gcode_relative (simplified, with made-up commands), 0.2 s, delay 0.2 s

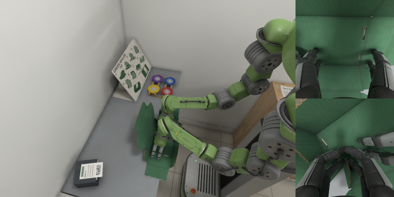R 458 -53 30, 7 2 -100, 50 86 5, 0, tips 19 -7 146, 18 6 146, -18 9 147, -18 -7 146. L 467 77 17, 13 0 -99, 1 100 0, 126, tips 19 75 147, 18 -73 147, -18 -74 147, -18 73 147. Base. Camera 401 540 1016, 17 -62 -77, -97 -25 -1

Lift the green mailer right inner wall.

T1 G91 G1 X-2.2 Y-1.0 Z-8.8 A-0.3 B-4.0 C-0.5 S0.0
T1 M100 (thumb) 0.0 -1.0 -0.1
T2 G91 G1 X-0.8 Y-0.3 Z0.5 A0.0 B0.0 C0.0 S117.4
